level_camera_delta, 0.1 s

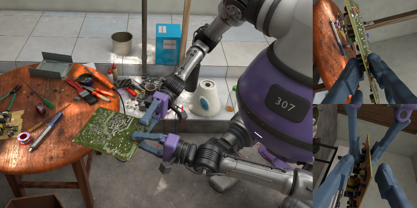R -15 671 610, -44 0 -90, 0 -100 0, 32. L -38 673 562, -94 1 33, -1 -100 -1, 9. Camera 835, 2 69 73, 100 -3 0

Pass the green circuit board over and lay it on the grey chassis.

R500500500500500500500 L500499500500500501491
